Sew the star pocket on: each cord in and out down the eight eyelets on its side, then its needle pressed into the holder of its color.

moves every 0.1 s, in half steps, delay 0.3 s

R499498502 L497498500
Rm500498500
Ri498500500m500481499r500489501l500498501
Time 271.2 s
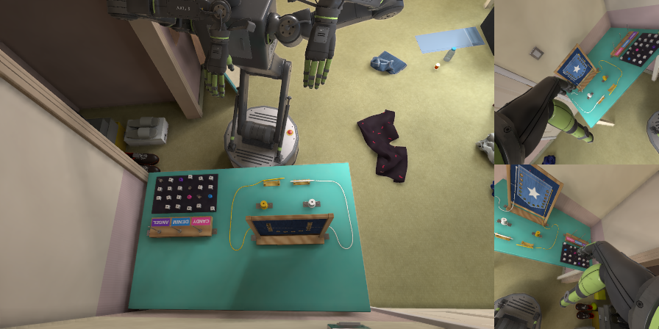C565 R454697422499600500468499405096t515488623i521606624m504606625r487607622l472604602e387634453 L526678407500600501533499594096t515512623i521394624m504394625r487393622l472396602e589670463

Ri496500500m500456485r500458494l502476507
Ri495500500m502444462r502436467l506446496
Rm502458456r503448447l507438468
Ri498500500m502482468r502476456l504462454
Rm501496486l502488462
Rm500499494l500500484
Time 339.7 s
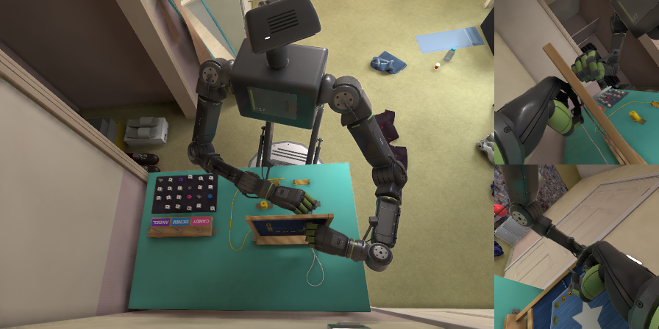C565 R519737314560567456568429484006t517532606i518562608m507543574r490540566l478539559e418749381 L513741297432568527563573474000t518463606i520448608m507455563r490457556l478458550e587740341

R505506496
R502500501
hold
Rt500505500i500495500
hold
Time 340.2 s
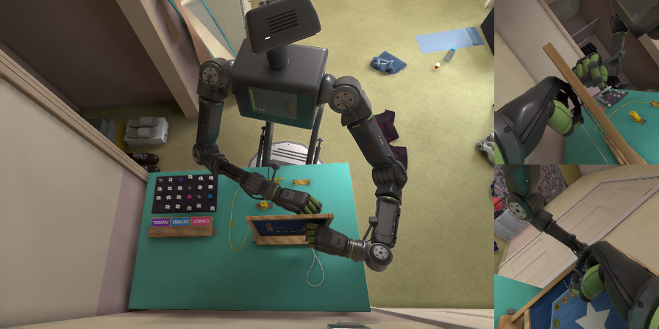C565 R522740311557567452569429484006t517532606i518562608m507543574r490540566l478539559e422751381 L513741297432568527563573475000t518463606i520448608m507455563r490457556l478458550e587740341

Ri501495500
Ri501495500
Ri501495500
Rt500501500i500495500
Rt500499499i500498499
Rt501504496i501496496m500500498r500501498l500500498
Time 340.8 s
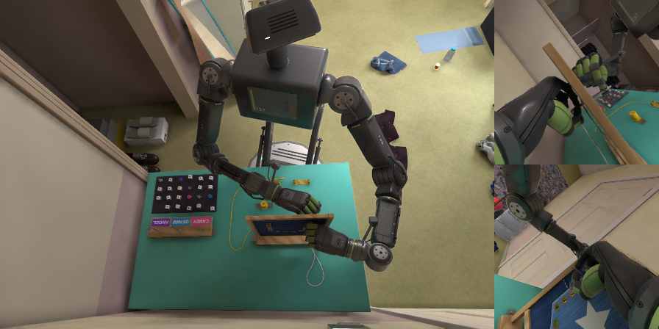C565 R522740311557567452569429484000t517537607i519555608m507543574r490540566l478539559e423751381 L513741297432568527563573475000t518463606i520448608m507455563r490457556l478458550e587740341

Rt502508494i502493494m500500497r500500497l501500497
Rt501508495m500500497
Rt501509496i501492496m500500497r500500497l501501497
Rm500500497r500500497
Rm500500497l500500498
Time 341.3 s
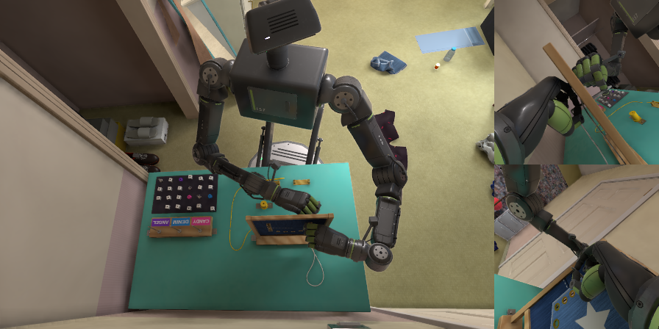C565 R522740311557567452569429484000t518537605i520552607m507543571r490540564l479539557e422751381 L513741297432568527563573475000t519463606i520448608m507455563r490457556l478458550e587740341

Rt501507497i501493496m500500497r500500497l500500498
Rt501504498i501496498m500500497l500500498
Rt501503499m500500497r500501497l500501498
Rm500500497l500501498
Ri500497498m500501498r500501498 Lt502494498i501508494
Rt500504498l500501499 Lt500498499i500503498
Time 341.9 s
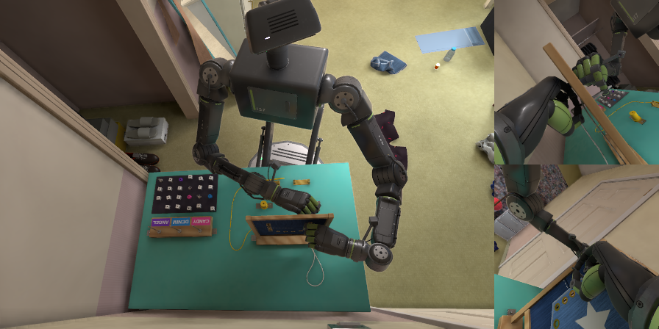C565 R522740311557567452569429484000t518537605i519552607m507543567r490540559l479540553e423751381 L513741297432568527563573475000t519463606i520448608m507455563r490457556l478458550e587740341

Lt500501500i500499500
Ri500496498m500501499r499501499 Lt501503500i501497500
Rt501505498i501495498 Lt500505500i500495500
Rr500501499 Lt499506501i499491500m500501505r500502504l501502504
Ri501495497r500501499 Lt499502500m500502507r500501504l501503504
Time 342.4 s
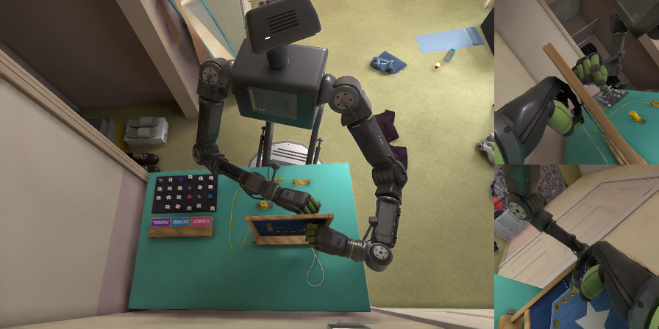C565 R522740311557567452569429484000t518537606i519552608m507544564r490541557l478542551e422751381 L513741297432568527563573474000t519463606i520448608m507455563r490457556l478458550e587740341

Rt501506498i501495497 Lt499500500i499495500m500502507r500502507l500501504
Li499499500m500500506l500501502
Lt499500500i499500500m500499505r500500504l500500502
L500496503r500500502
L508486499r500500502l501500502
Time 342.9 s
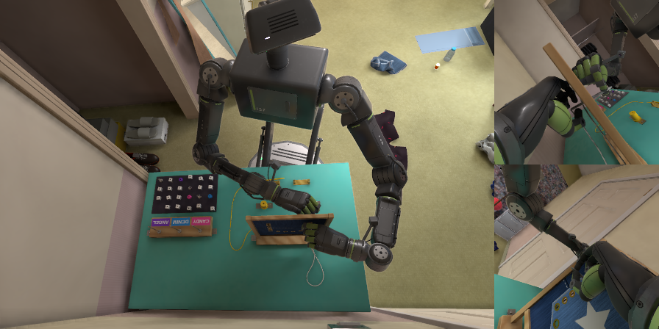C565 R522740311557567452569429484000t518537606i519552608m507545563r490543556l478542551e422751381 L513741297432568527563573475005t518468606i519438608m507458570r490459562l478460555e587740341

R500498507 L519476491
R504498522 L524470480r500500502l500500502
R511500540 L523468472501500498500r500500501l500500502
R515500555 L519474470507492497500
R513496561501500498500 L515486472513482492500
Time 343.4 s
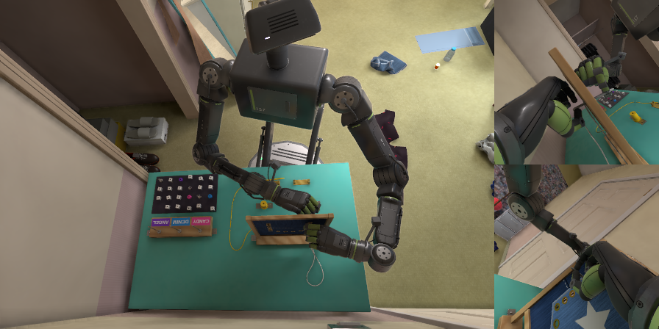C565 R522740312557567452569429484000t518537606i519552608m507545563r490543556l478542551e423751381 L515739296432568527563573475005t518468606i518438608m507457574r490460565l479461557e588738341

R500480552510500497500 L515498479521472488500
R482458536521500495500 L513506485526464484500
R460434518533498492500 L512512487529460484500
R443418504541498490500e451448448 L512512487532460483500e548488532
R436412496547498489500e434426438 L512512487532460483500
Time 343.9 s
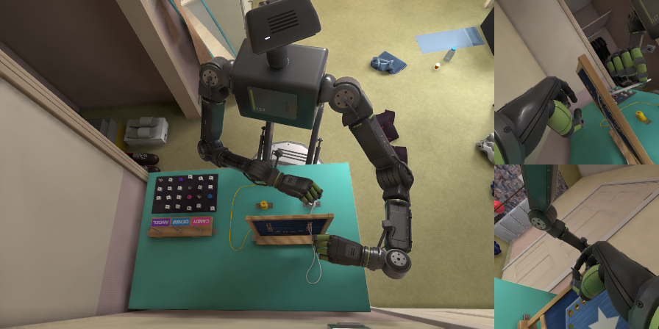C565 R525739324558567454568429482000t518537606i519552608m507545563r490543556l478542551e425758388 L521734287433569525570571490005t518468606i518438608m507457574r490460566l478461559e590734339

R433412491548498488500 L513510489530458482500
R430412487548498488500 L513510492530458482500
R430416487547498489500 L513512495530460482500
R430418482547498489500 L513512495530460482500
R427422475550498489500 L513510492532458483500
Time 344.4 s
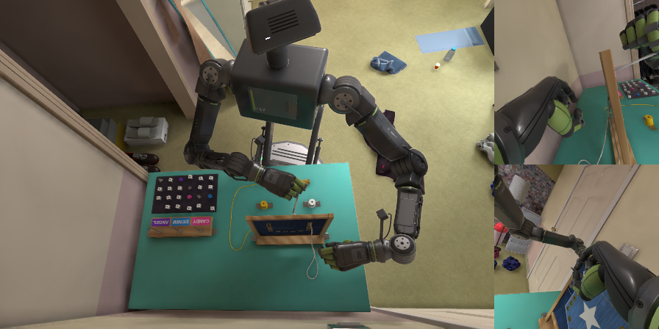C565 R511719326565574483562435456000t518537606i519552608m507545563r490543556l478542551e414745378 L525738283436574521575555537005t518468606i518438608m507457574r490460566l478461559e602731347

R425426471551498487500 L512510494532458483500
R424430468549498486500t500506497i501494496 L512510497530458482500
R423434463550498489500 L512512497530458482500
R424440458553498488500 L514512498532458483500
R428454453554498487500 L513510499530460485500
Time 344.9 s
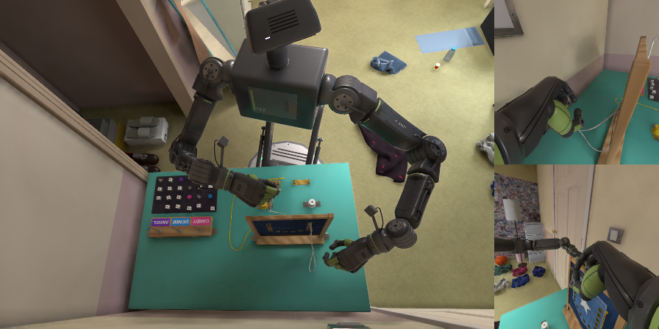C565 R490695321573565521557459429000t518537606i520552608m507545563r490543556l478542551e406727369 L529743280442579519557523579005t518468606i518438608m507457574r490460566l478461559e614718352

R437470450553498488500 L512510501528464485500
R459498451546498491500 L509508501521472488500
R480524459537498492500t501507496i501493495 L506504502516480492500
R499536474526500494500 L502500504508490496500
R509534487512500497500e506506499 L500498503501496498500
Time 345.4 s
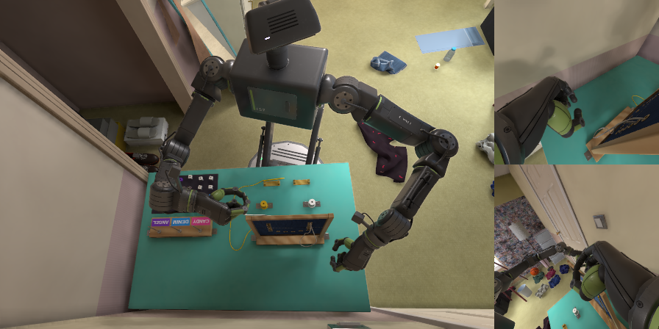C565 R471682309578539548556491417000t517538606i520552608m507545563r490543556l478542551e406714362 L533747280447582521527493596005t518468606i518438608m507457574r490460566l478461559e615712351

R507520497 L498496503
R500504503500502500500 L498496503
hold
hold
hold
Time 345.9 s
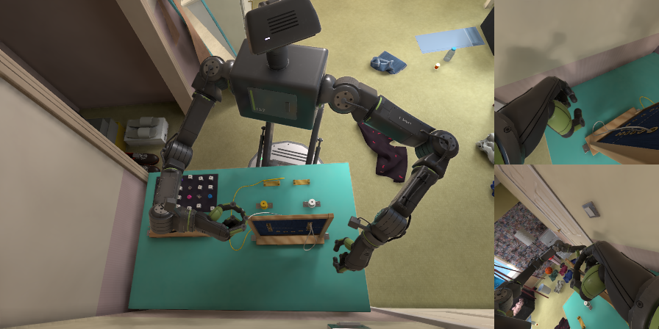C565 R471689303579527555556503417000t517538606i520552608m507545563r490543556l478542551e408715361 L534747280447582521519488597005t518468606i518438608m507457574r490460566l478461559e615712351

hold
hold
hold
hold
hold
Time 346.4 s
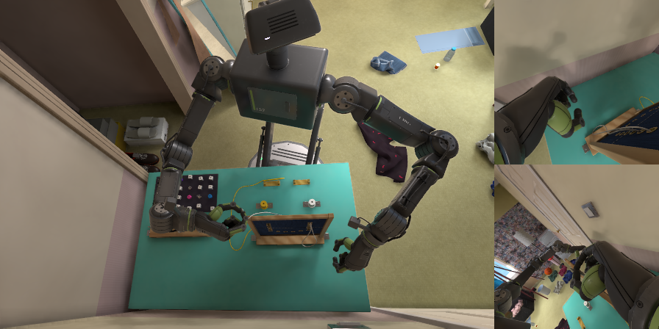C565 R471689303580527554555503417000t517538606i520552608m507545563r490543556l478542551e408715362 L534747280447582521519488597005t518468606i518438608m507457574r490460566l478461559e615712351

hold
R498502503510500497500
R496508502519500494500
R496510502520500492500t502507497i501492495
R496508502517500493500
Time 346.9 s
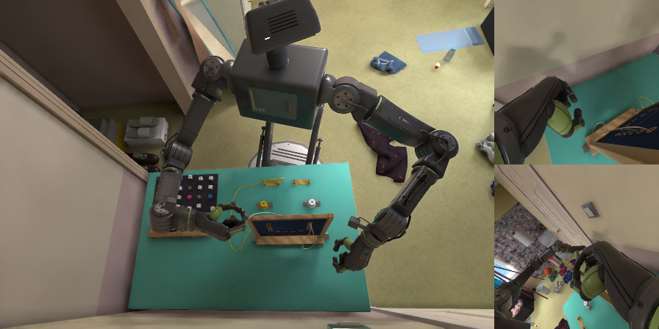C565 R471689303580527554555503417000t517538606i520552608m507545563r490543556l478542551e408715362 L534747280447582521519488597005t518468606i518438608m507457574r490460566l478461559e615712351

R498512503
R498518503503500500500
R498526503501500496500
R497534500499500492500
R497542500497498488500
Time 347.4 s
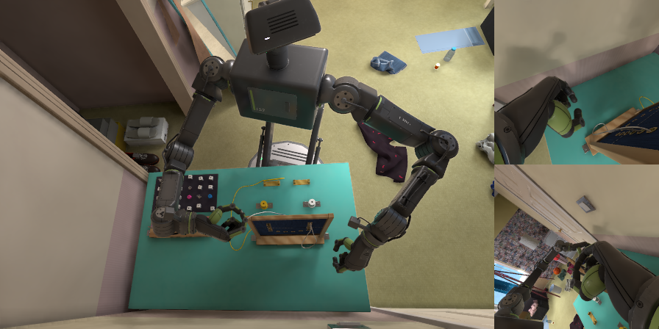C565 R471691303581515557556512418000t518538606i520552608m507545563r490543556l478542551e409718362 L534747280447582521519488597005t518468606i518438608m507457574r490460566l478461559e615712351

R496548502498498486500
R496550502498498486500
R496548502498498486500
R499542502498498489500
R499532502497498490500
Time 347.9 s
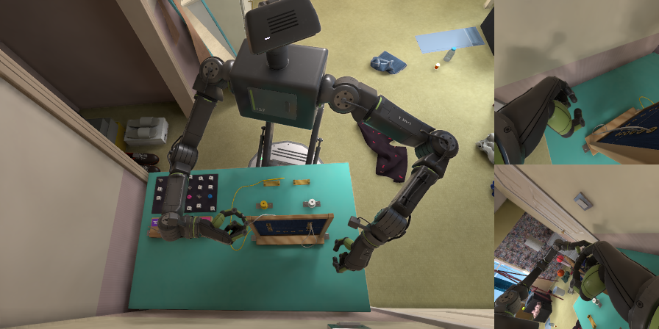C565 R470701302581509558557507418000t518538606i520552608m507545563r490543556l478542551e411725365 L534747280447582521519488597005t518468606i518438608m507457574r490460566l478461559e615712351

R499516504
Rt502507497i501491494
Rt501508496i501490493
hold
R498502506
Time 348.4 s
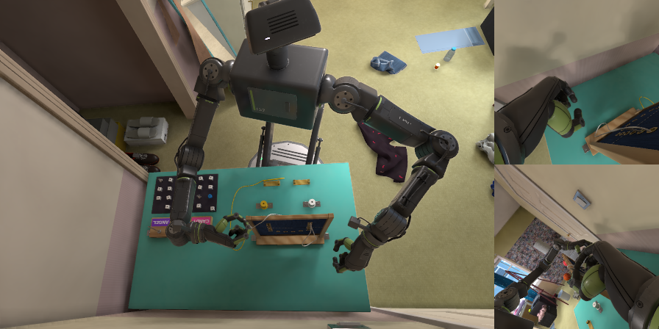C565 R470711302581502559559499419000t519538606i520552608m507545563r490543556l478542551e415731366 L534747279447582521519488597005t518468606i518438608m507457574r490460566l478461559e615712351

hold
hold
hold
hold
hold
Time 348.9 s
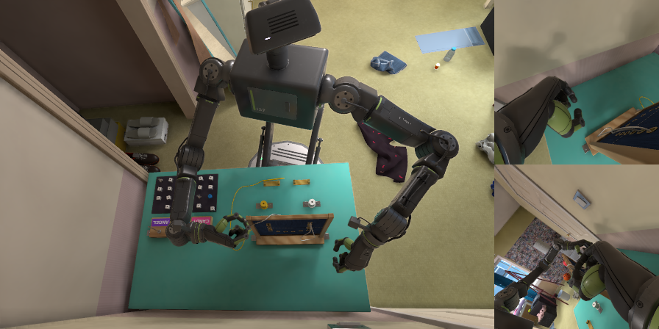C565 R470711302581502559559499419000t519538606i519552608m507545563r490543556l478542551e414731366 L534747280447582521519488597005t518468606i518438608m507457574r490460566l478461559e615712351

hold
hold
hold
hold
hold
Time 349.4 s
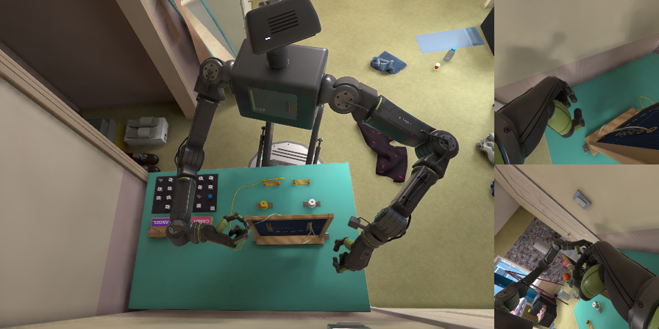C565 R470711302581502559559499419000t519538606i519552608m507545563r490543556l478542551e414731366 L534747280447582521519488597005t518468606i518438608m507457574r490460566l478461559e615712351

hold
hold
hold
R499486504499502504500
R498468503496502509500
R497450505493502513500
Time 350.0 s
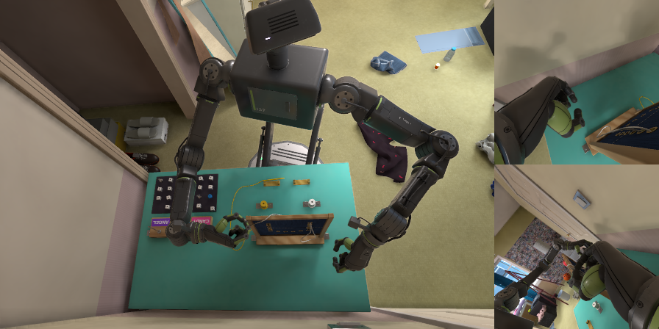C565 R470711302581502559559499419000t519538606i519552608m507545563r490543556l478542551e414731366 L534747280447582521519488597005t518468606i518438608m507457574r490460566l478461559e615712351

R499446504492502514500t500505498i502493495
R500444503491502516500t499502499i501495496
R499446502491504516500e482456487
R498446503492504514500t500503499
R499448504493502513500t500503499i500496497m500500501r500500501
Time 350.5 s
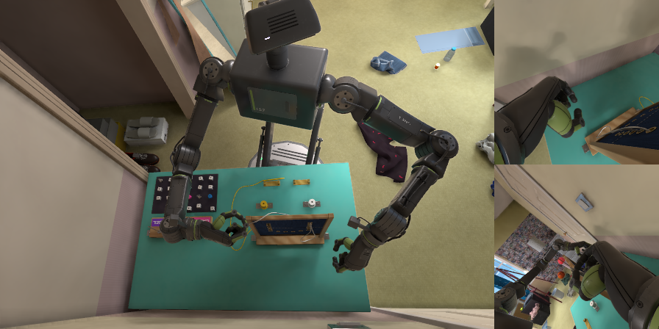C565 R470703302581511558558501418000t519538606i520552608m507545563r490543556l478542551e412726365 L534747280447582521519488597005t518468606i518438608m507457574r490460566l478461559e615712351

R504460508495502511500
R509474511497502508500m500499502l501499501
R506488509
hold
R498498503
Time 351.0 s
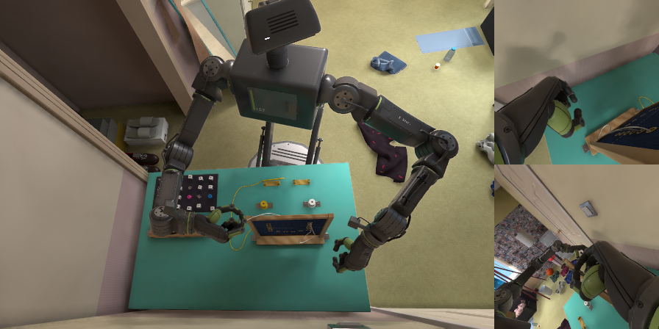C565 R470690302580526554555503417000t517537606i519552608m507545563r490543557l478542551e408716362 L534747280447582521519488597005t518468606i518438608m507457574r490460566l478461559e615712351

hold
hold
hold
hold
hold
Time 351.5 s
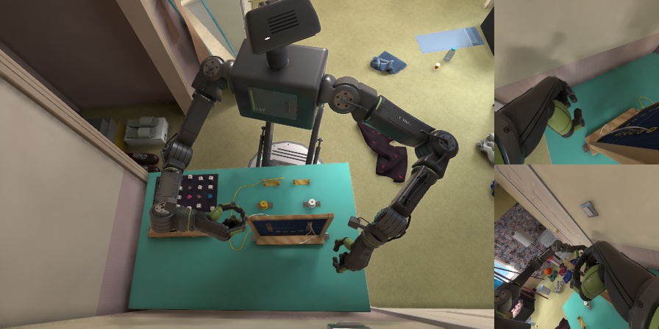C565 R471689303580527554555504417000t517537606i519552608m507544565r490543557l479541552e408715362 L534747280447582521519488597005t518468606i518438608m507457574r490460566l478461559e615712351

hold
hold
hold
R498498503504510498500
R498498503508522496500
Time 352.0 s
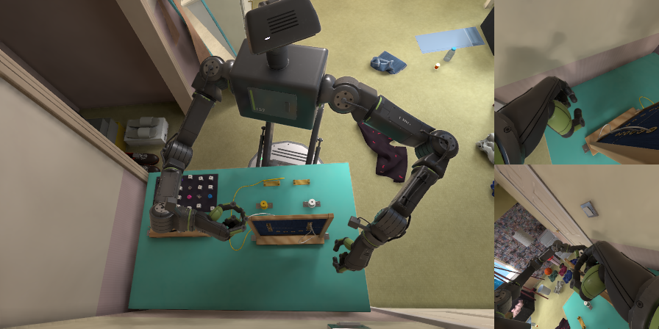C565 R471689303580527554555504417000t517537606i519552608m507544565r490543557l479541552e408715362 L534747280447582521519488597005t518468606i518438608m507457574r490460566l478461559e615712351

R497500505509530494500
R497498508512532494500
R498498506512530494500
R499498504509524494500
hold
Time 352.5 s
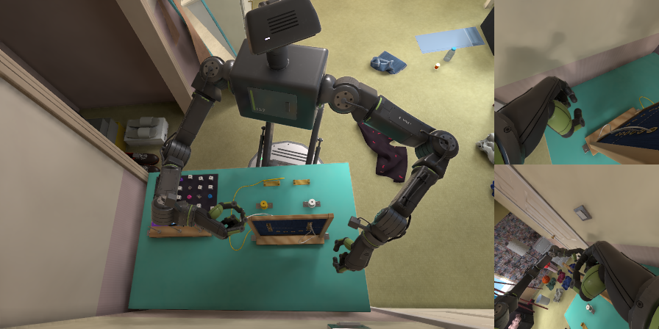C565 R472689303589522541540507409000t517537606i519552608m507544565r490543557l479541552e402722368 L534747280447582521519488597005t518468606i518438608m507457574r490460566l478461559e615712351

hold
R499500502500500500500
hold
hold
hold
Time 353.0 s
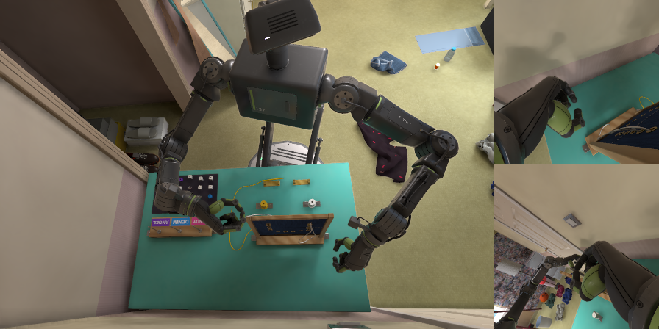C565 R472689303594517529528511405000t517537606i519552608m507544565r490543557l479541552e400724372 L534747280447582521519488597005t518468606i518438608m507457574r490460566l478461559e615712351

R498500503499500494500
R496502502498500486500
R496504502498500479500
R496504502497500476500
R496504502497500480500
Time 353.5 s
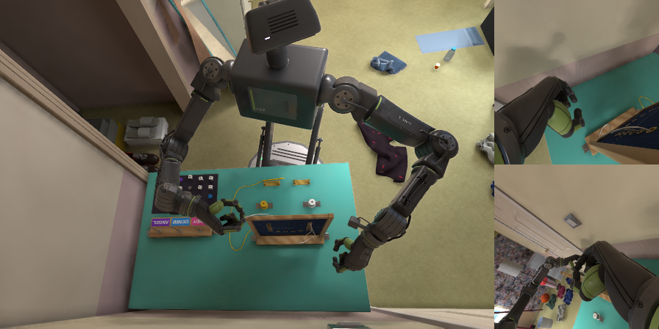C565 R472690303595514529528510405000t517537606i519552608m507544565r490543557l479541552e400725372 L534747280447582521519488597005t518468606i518438608m507457574r490460566l478461559e615712351

R496502502496500485500
R498508503
R498518503500500497500
R498526503498498499500
R497534500497498498500
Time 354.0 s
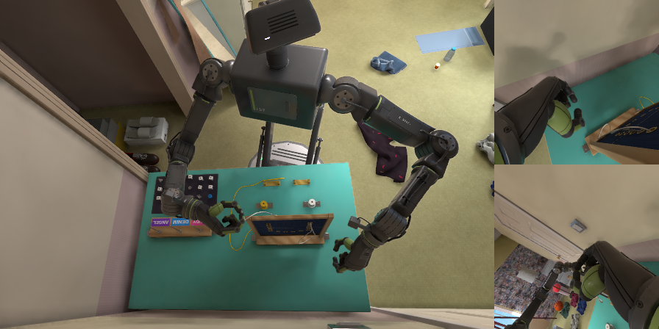C565 R471691302596498529529503404000t517537606i519552608m507544565r490543557l479541552e404734375 L534747280447582521519488597005t518468606i518438608m507457574r490460566l478461559e615712351

R497542500494500498500
R496548502494500498500e508522513
R496550502494498498500
R494550501494498498500
R496542502493500500500
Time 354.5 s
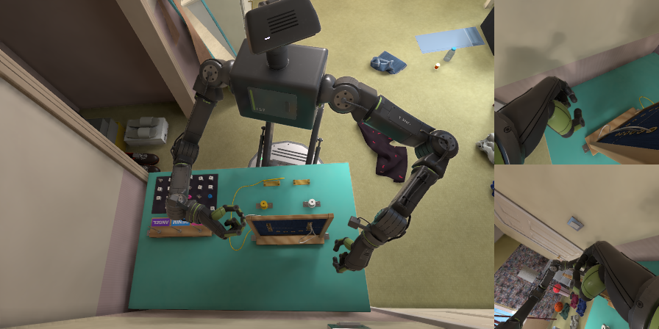C565 R471700302595498530530499405000t517537606i519552608m507544565r490543557l479541552e406738377 L534747280447582521519488597005t518468606i518438608m507457574r490460566l478461559e615712351

R496530502
R498516503
hold
hold
hold
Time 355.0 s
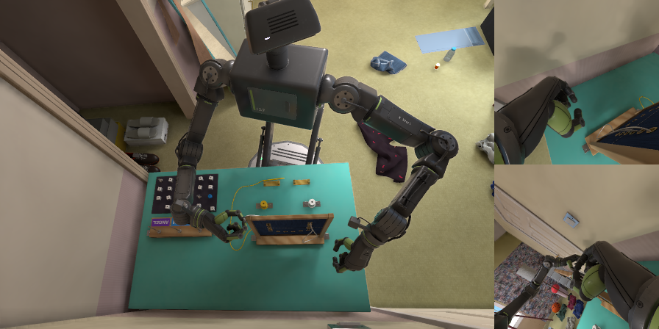C565 R470711301595498531531495405000t517537606i519552608m507544565r490543557l479541552e409744380 L534747280447582521519488597005t518468606i518438608m507457574r490460566l478461559e615712351

hold
R500498503498500499500
hold
hold
hold
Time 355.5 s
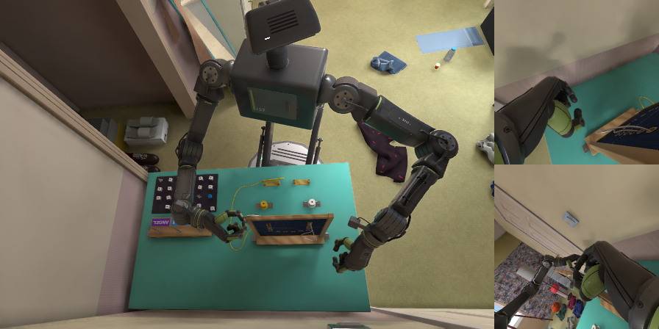C565 R470711301595498531531495405000t517537606i519552608m507544565r490543557l479541552e409744380 L534747280447582521519488597005t518468606i518438608m507457574r490460566l478461559e615712351

hold
hold
hold
hold
hold
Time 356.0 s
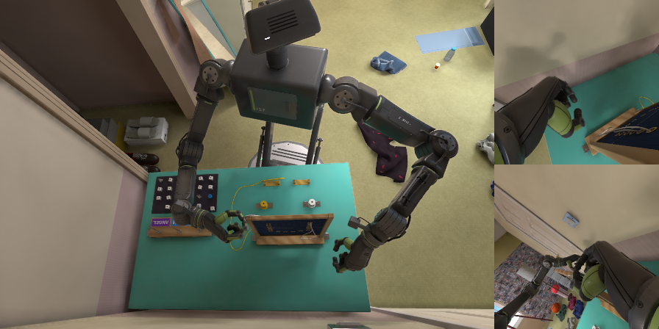C565 R470711301595498531531494405000t517537606i519552608m507544565r490543557l479541552e409744380 L534747280447582521519488597005t518468606i518438608m507457574r490460566l478461559e615712351

hold
hold
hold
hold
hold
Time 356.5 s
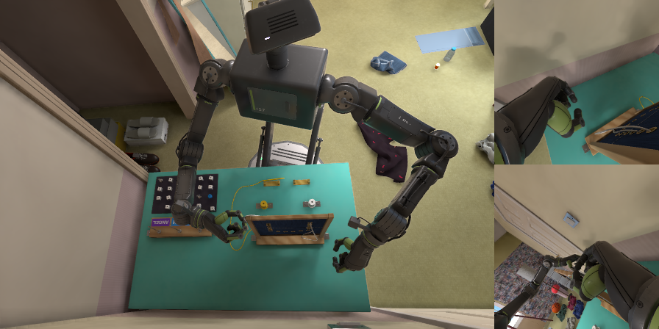C565 R470711301595498531531494405000t517537606i519552608m507544565r490543557l479541552e409744380 L534747280447582521519488597005t518468606i518438608m507457574r490460566l478461559e615712351

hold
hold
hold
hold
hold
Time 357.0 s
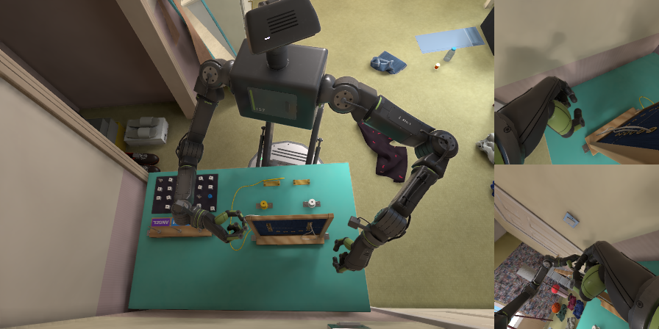C565 R470711301595498531531494405000t517537606i519552608m507544565r490543557l479541552e409744380 L534747280447582521519488597005t518468606i518438608m507457574r490460566l478461559e615712351

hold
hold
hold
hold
R498480503502500504500
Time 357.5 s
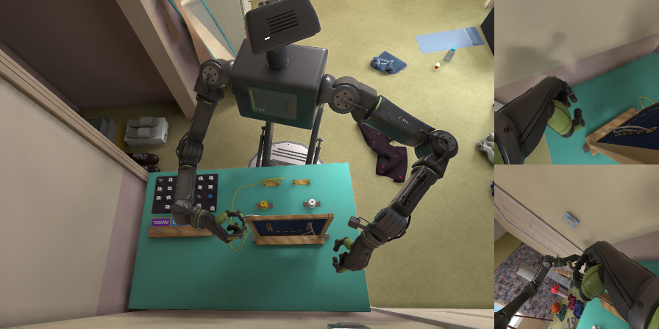C565 R470711301595498531531494405000t517537606i519552608m507544565r490543557l479541552e409744380 L534747280447582521519488597005t518468606i518438608m507457574r490460566l478461559e615712351

R498462503505500511500
R499450502505502513500
R498448503505502513500
R498446503507502515500
R496444502507502515500
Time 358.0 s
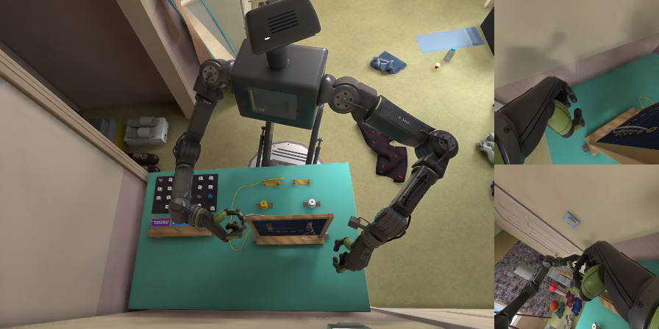C565 R470707302595502531531498405000t517537606i519552608m507544565r490543557l479541552e407741379 L534747280447582521519488597005t518468606i518438608m507457574r490460566l478461559e615712351

R499446502507502515500
R500448503505500513500
R507460507505500511500
R512476511
R509488509
